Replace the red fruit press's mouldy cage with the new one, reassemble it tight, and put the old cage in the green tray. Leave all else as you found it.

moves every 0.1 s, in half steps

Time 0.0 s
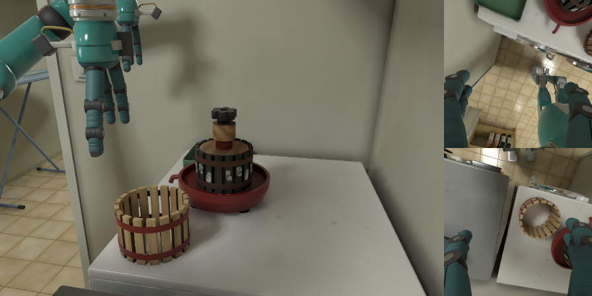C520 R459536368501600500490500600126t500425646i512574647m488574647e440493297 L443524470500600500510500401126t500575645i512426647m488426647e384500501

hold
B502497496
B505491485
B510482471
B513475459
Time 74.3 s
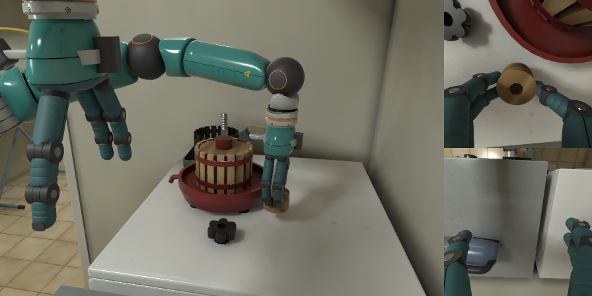C520 R466536327501600500511500599126t500425646i512574647m488574647e433493262 L528580404500600500541500591040t500528645i512470647m488471646e460517436

L490396510500534500500
L484394516500534502500
L480396520500534502500
L473400529500534500500
L465404537500534500500
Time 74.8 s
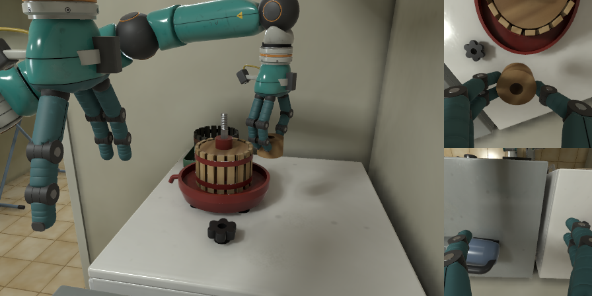C520 R466536327501600500511500599126t500425646i512574647m488574647e433493262 L524552409500600500568500573040t500528645i512470647m488471646e455506438

L455414547500534500500e463462537
L447426555500534500500e455464547
L440444563500534500500
L436464566500534502500
L441488561500534502500
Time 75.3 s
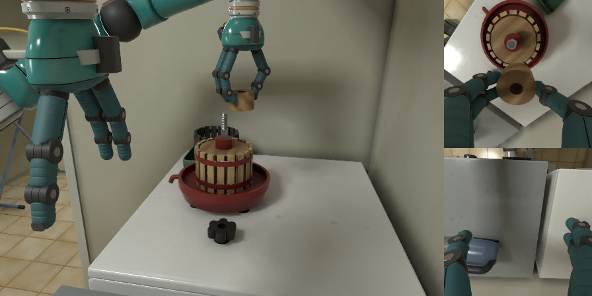C520 R466536327501600500511500599126t500425646i512574647m488574647e433493262 L509534424500600500588500548040t500528645i512470647m488471646e443499453

L453506549500534500500
L471514531500534500500
L484516514500530500500
L494510504500518502500
hold
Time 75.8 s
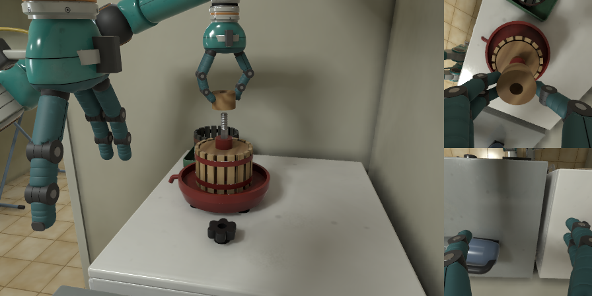C520 R466536327501600500511500599126t500425646i512574647m488574647e433493262 L501537432500600500597500522040t500528645i512470647m488471646e436502462

hold
L500500500500500500500
hold
L502504500
L502508500502500502500
L502512498
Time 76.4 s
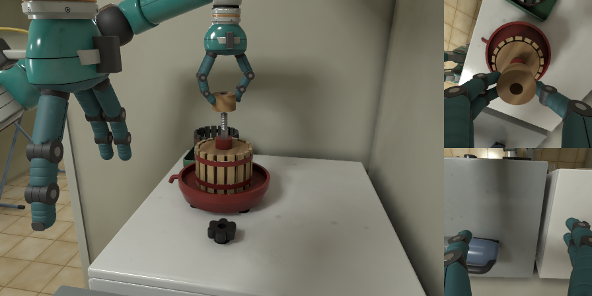C520 R466536327501600500511500599126t500425646i512574647m488574647e433493262 L502538432499600500598501522040t500528645i512470647m488471646e437502462

L502512498
L500512500
L500510500
L500510500
L500508500
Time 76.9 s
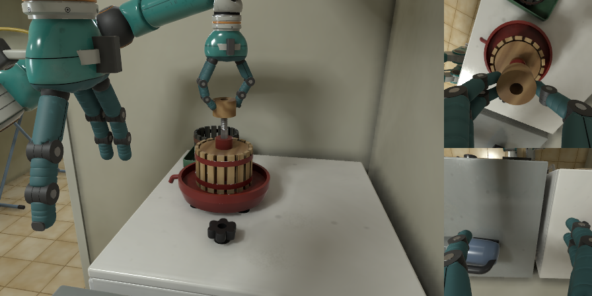C520 R466536327501600500511500599126t500425646i512574647m488574647e433493262 L502541432499600500598501522040t500528645i512470647m488471646e437503463

hold
L500502500
L500500500
hold
L500504500
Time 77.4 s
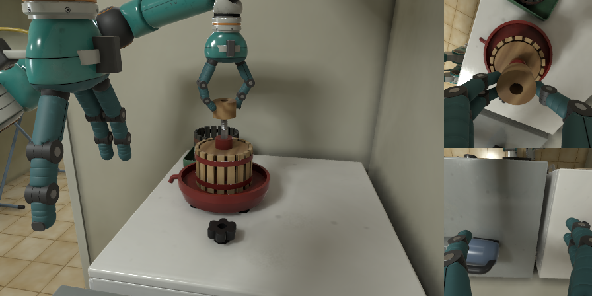C520 R466536327501600500511500599126t500425646i512574647m488574647e433493262 L502541432499600500598501522040t500528645i512470647m488471646e437503463

L500512500
L500526500
L500540500
L500546500
L500540500
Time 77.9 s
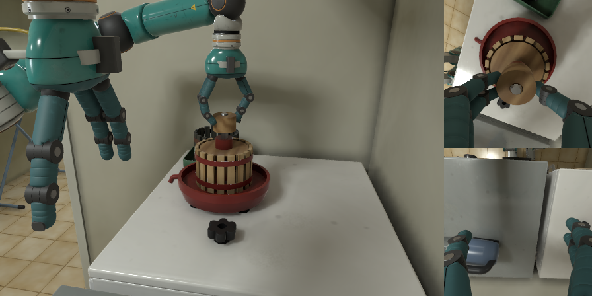C520 R466536327501600500511500599126t500425646i512574647m488574647e433493262 L502550432499600501598501522040t500528645i512470647m488471646e436506465

L500530500
L500520500
L500512500
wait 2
L500502500t500480493i500518495m500517495
L500500500t500498500i500502500m500502500
Lt500501500i500499500m500499500
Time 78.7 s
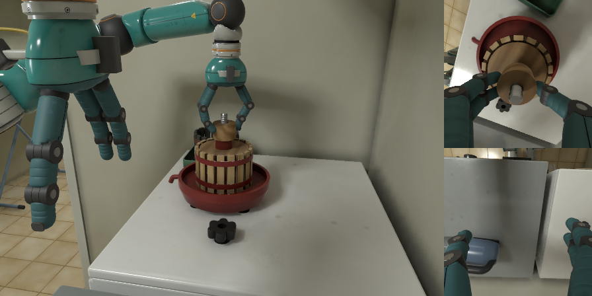C520 R466536327501600500511500599126t500425646i512574647m488574647e433493262 L502554432499600500598501522042t500529645i512470647m488470646e436507466

Lt500502500i500497500m500498500
Lt500503500i500497500m500497500
Lt500507500i500494500m500493500
Lt500513500i500490500m500488500
Lm500491500
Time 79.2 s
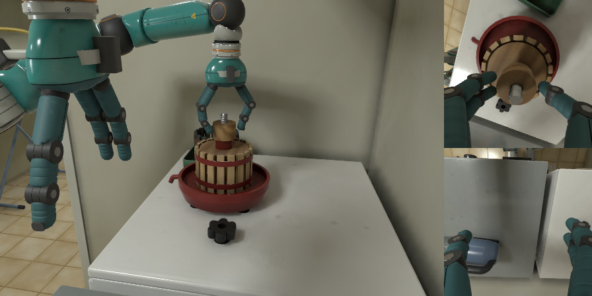C520 R466536327501600500511500599126t500425646i512574647m488574647e433493262 L502554432499600500598501522062t500540645i512461647m488460647e436507466

Lt500502500i500499500m500499500
L500490500t500504500i500497500m500497500
L500476500t500503500e500484492
L500468494500502500500m500497500e502480488
L500470486500504500500e506488488
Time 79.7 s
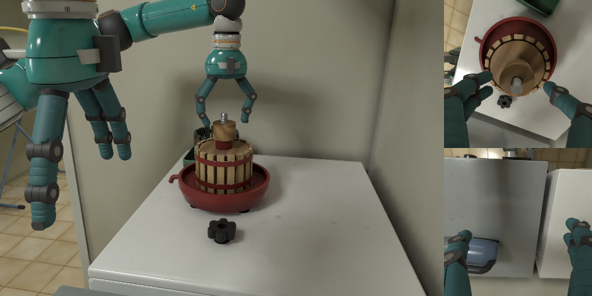C520 R466536327501600500511500599126t500425646i512574647m488574647e433493262 L502549431499600500598501521071t500545645i512457647m488456647e436505465

L499492464500508500500
L498516438500510500500
L498536418500510500500
L498550408500510500500
L498560406500512498500
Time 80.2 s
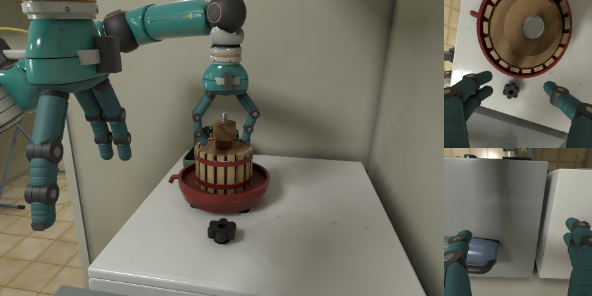C520 R466536327501600500511500599126t500425646i512574647m488574647e433493262 L501557412499600501599501512071t500545645i512457647m488456647e442505459

L498566408498512498500e533506463
L498568414498510500500
L498570418498510500500
L498568434500510498500
L499560450500510498500
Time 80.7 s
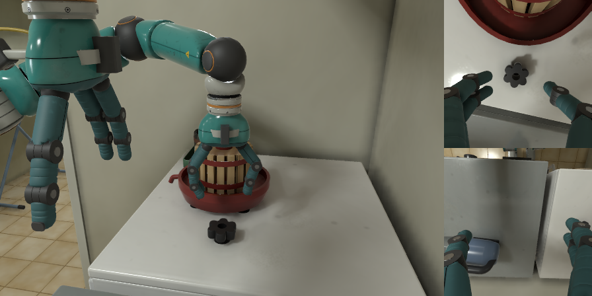C520 R466536327501600500511500599126t500425646i512574647m488574647e433493262 L501575391500600501600500502071t500545645i512457647m488456647e451509449

L499546472498510498500
L500530488498510500500
L500514496500508500500
L500506498
hold
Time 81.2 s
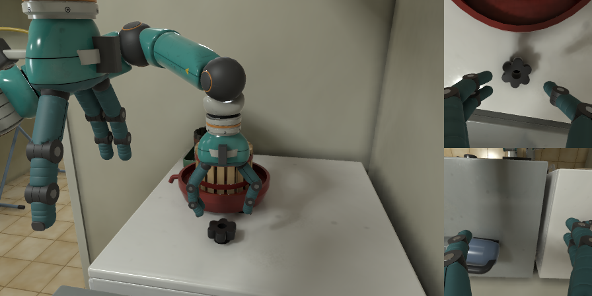C520 R466536327501600500511500599126t500425646i512574647m488574647e433493262 L500581388500600500600500496071t500545645i512457647m488456647e454512446

hold
L498510502498506500500
L496524502498512500500
L494540502500510500500
L496550500500508500500
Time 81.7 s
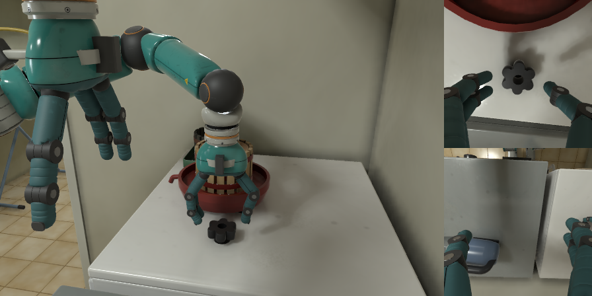C520 R466536327501600500511500599126t500425646i512574647m488574647e433493262 L499587388500600500599500489071t500545645i512457647m488456647e454514447

L498542500
L500526500
L500512500
hold
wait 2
Lt500491501i500508500m500508500
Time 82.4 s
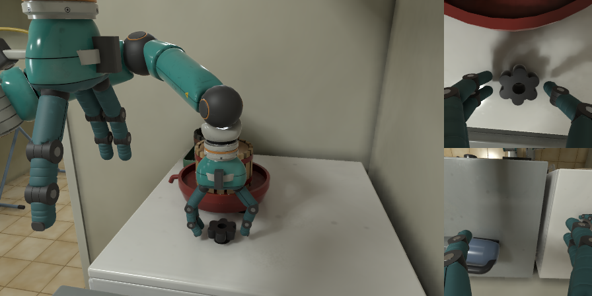C520 R466536327501600500511500599126t500425646i512574647m488574647e433493262 L499592388500600499599500488071t500545645i512457647m488456647e455517447

Lt500488501i500512500m500512500
Lt500488500i500512500m500512500
Lt500488500i500512500m500512500
Lt500488500i500512500m500512500
Lt500493498i500505498m500504499
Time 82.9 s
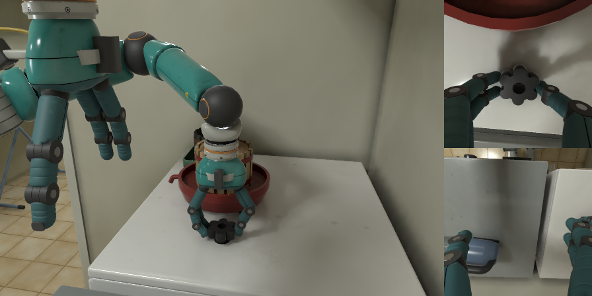C520 R466536327501600500511500599126t500425646i512574647m488574647e433493262 L499592388500600499599500488045t500532647i512469648m488469647e455517447

Lt500479493i500515495m500514496
Lt500467485i500525490m500524491
L500492500t500465484i500529490m500527491e500488494
L500478500t500464484i500531490m500529490e494480498
L500452500500496498500e490476502
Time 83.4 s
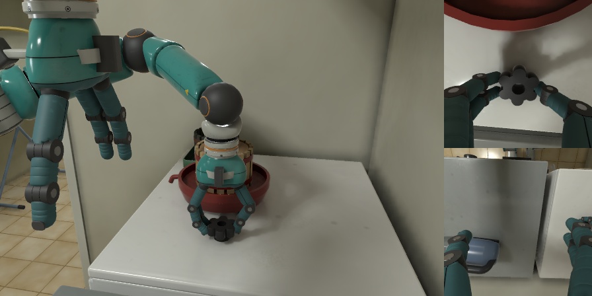C520 R466536327501600500511500599126t500425646i512574647m488574647e433493262 L499590388500600499599500488042t500529645i512470647m488470647e454515447

L500428506500492500500
L500404512500490500500i500531489
L500398520500488500500
L501394530500488500500
L499398540502488502500
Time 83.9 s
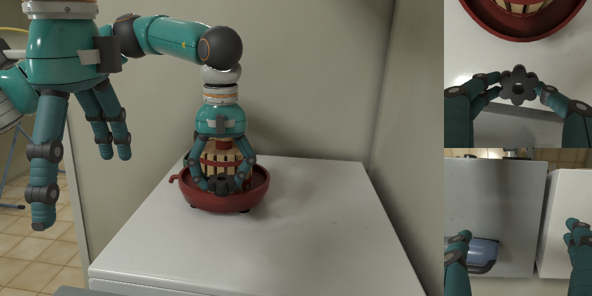C520 R466536327501600500511500599126t500425646i512574647m488574647e433493262 L499566393500600499600500497042t500529645i512470647m488470647e449507450

L501402550502488500500
L501408560500490500500e470472519
L502414570500490500500e470476521
L502422580500488500500e471482523
L502434586500488500500
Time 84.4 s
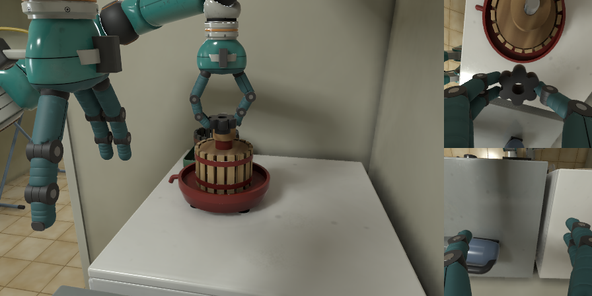C520 R466536327501600500511500599126t500425646i512574647m488574647e433493262 L500542410501600500600500508042t500529645i512470647m488470647e442500455

L502448592500488500500
L502466588502490500500
L502490576502490500500
L501506554502488500500
L501516528500488502500
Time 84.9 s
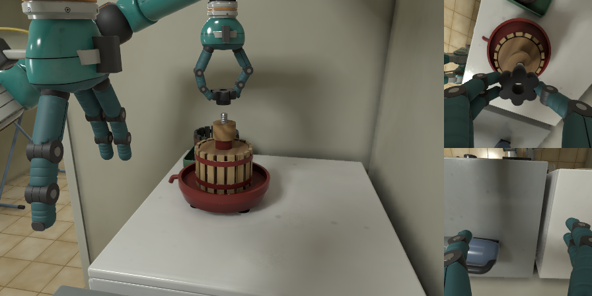C520 R466536328501600500511500599126t500425646i512574647m488574647e433493262 L501535431501600500598499518042t500529645i512470647m488470647e436501462

L500514510500492500500
L500508502
hold
hold
hold
L502500498
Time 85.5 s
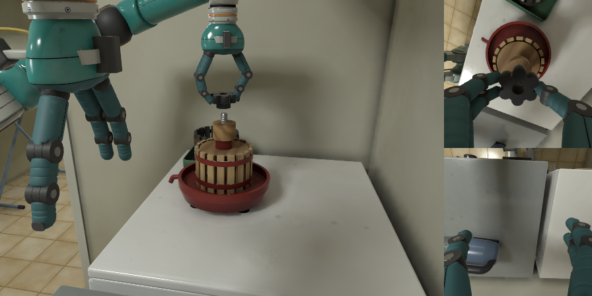C520 R466536327501600500511500599126t500425646i512574647m488574647e433493262 L501537432501600500598500522042t500529645i512470647m488470647e435502463

L502506498
L502510500
L500510500
L500510500
L500510500
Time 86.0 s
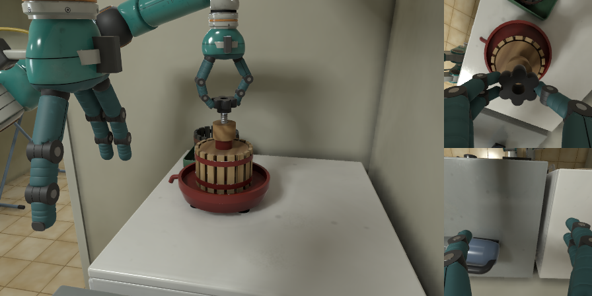C520 R466536327501600500511500599126t500425646i512574647m488574647e433493262 L501540432501600500598499522042t500529645i512470647m488470647e436503464

L500510500
L500508500
L500508500
L500508500
hold
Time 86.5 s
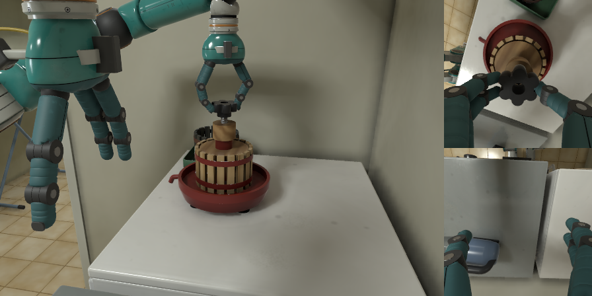C520 R466536327501600500511500599126t500425646i512574647m488574647e433493262 L501542432500600500598500522042t500529645i512470647m488470646e435504464

L500498500
hold
hold
hold
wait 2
L500500500500540500500
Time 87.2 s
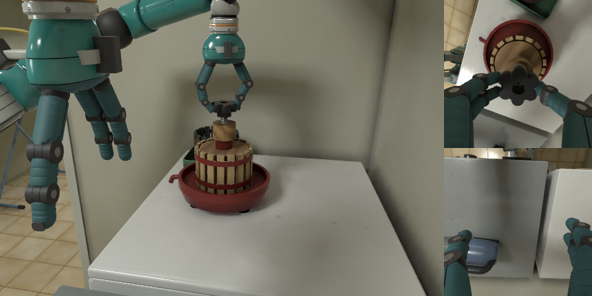C520 R466536327501600500511500599126t500425646i512574647m488574647e433493262 L501542432500600500598500518042t500529645i512470647m488470647e436504464

L498500500502584498500
L498502500502600498500
L498502500500602500500
L498502500500602500500e500502502
L498502500500602500500
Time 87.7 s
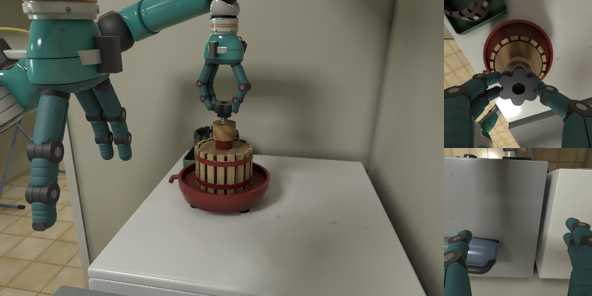C520 R466536327501600500511500599126t500425646i512574647m488574647e433493262 L501542432500600500574500433042t500529645i512470647m488470646e436506465

L498502500500602500500
L498502500500602500500
L496502500500602498500
L496502500500602500500e498500502
L496502500500602500500
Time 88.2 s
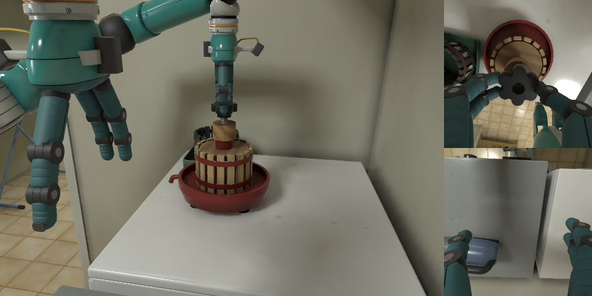C520 R466536327501600500511500599126t500425646i512574647m488574647e433493262 L501542432500600500489500401042t500529645i512470647m488470646e437507465

L496500500500594500500
L496496500500560500500
L496492500
hold
L496492500500500500500
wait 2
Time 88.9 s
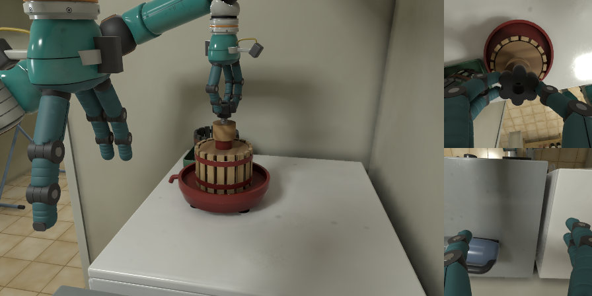C520 R466536327501600500511500599126t500425646i512574647m488574647e433493262 L501542432500600501454501411042t500529645i512470647m488470647e437507465

L498498500
hold
hold
L498498500500500500500
L500498500
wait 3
L498500500t500474491i500522494m500521494
L496496500t500492498i500507499m500507499
L496494500498498502500t500501500i500499500m500499500
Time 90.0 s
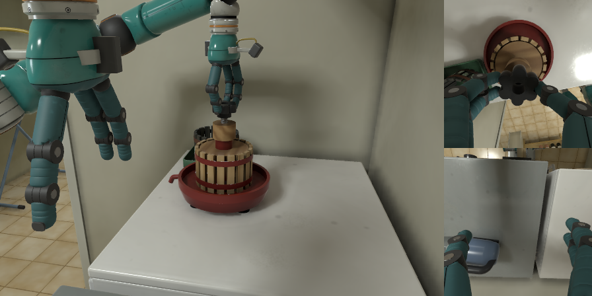C520 R466536327501600500511500599126t500425646i512574647m488574647e433493262 L501542432500600500454501411043t500530645i512469647m488469647e437508465

Lt500502500i500498500m500498500
L496496500500500500500t500503500i500497500m500497500
Lt500504500i500497500m500497500
Lt500514500i500488500m500488500
Lt500512500m500490500
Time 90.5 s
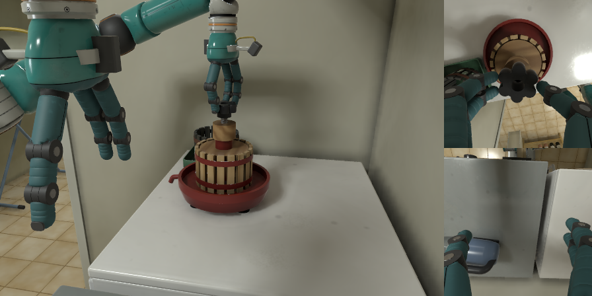C520 R466536327501600500511500599126t500425646i512574647m488574647e433493262 L501542432500600500454500411057t500537646i512463647m488463647e437507465

Li500493500
hold
hold
hold
L500500502i500500499
L502500504
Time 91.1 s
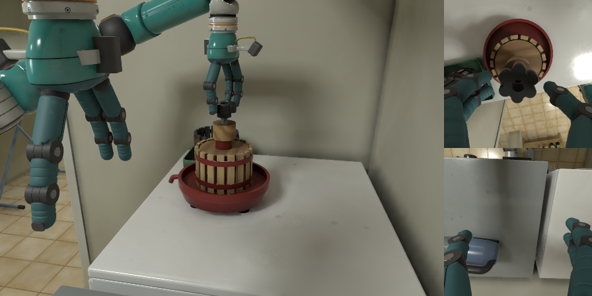C520 R466536327501600500511500599126t500425646i512574647m488574647e433493262 L501542432500600500454500411072t500545646i512456647m488456647e437507465

L504500508
L506500510
L508500512
L504500514500498500500
L488502518500486500500
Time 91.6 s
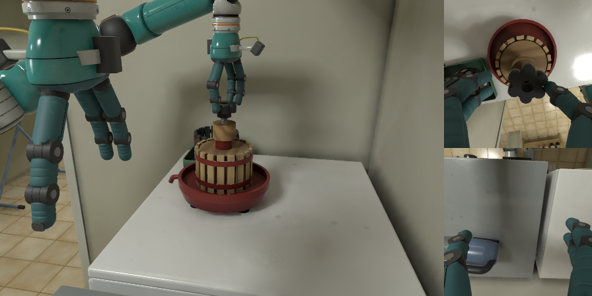C520 R466536327501600500511500599126t500425646i512574647m488574647e433493262 L502542435500600500456500410072t500546646i512456646m488456647e437508465

L471502527500472500500
L465500541500466500500t500499500
L473500553500466500500
L493502558500466500500
L515502554500466500500t500498500
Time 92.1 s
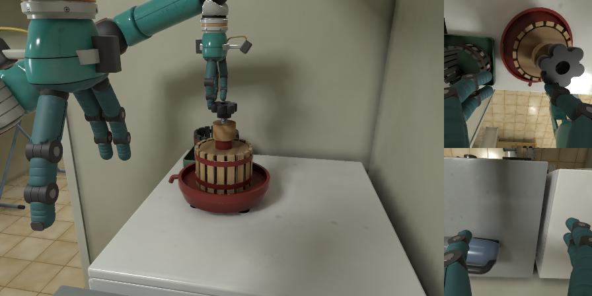C520 R466536327501600500511500599126t500425646i512574647m488574647e433493262 L496542446500600500482500402073t500546645i512456646m488456647e430509472

L535502535500466500500
L546502511500468500500t500498500
L546502481502468500500
L535500457502466500500
L511500442500466500500t500502500e516488480
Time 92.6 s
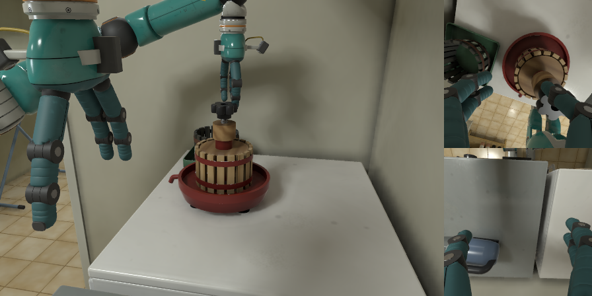C520 R466536328501600500511500599126t500425646i512574647m488574647e433493262 L507542446500600500517500401068t500541645i512456646m488456647e437509466

L486500434500466500500t500504500
L457500439500468500500t500505500
L433500452500468500500t500504500
L423500480500468500500
L426500508500468500500
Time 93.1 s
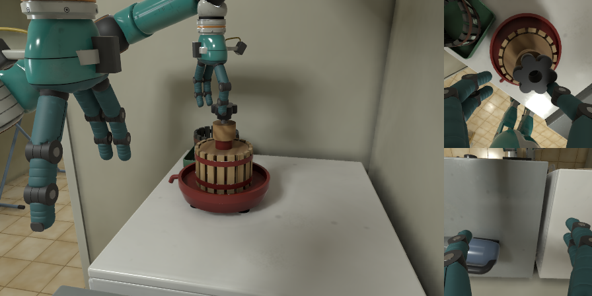C520 R466536327501600500511500599126t500425646i512574647m488574647e433493262 L493543435501600501547500412074t500548645i512456646m488456647e432508470

L443502531498466502500
L461502545498466502500t500498500
L489502550500466500500t500497500
L517502550500466500500t500496500
L539502531500466500500
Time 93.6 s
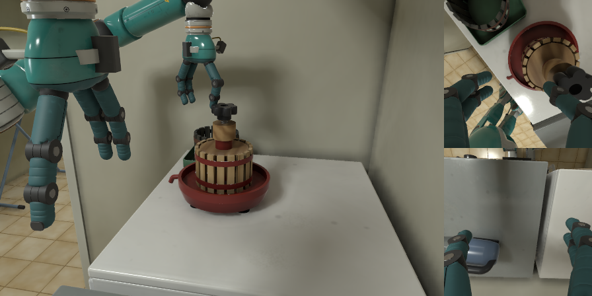C520 R466536328501600500511500599126t500425646i512574647m488574647e433493262 L489543447500600500572500431070t500544645i512456646m488456647e423510476

L550502505500466500500
L551502477500466500500e541486467
L543502453500466500500t500502500e541482463
L522500433500466500500t500503500
L498500422500468500500t500504500
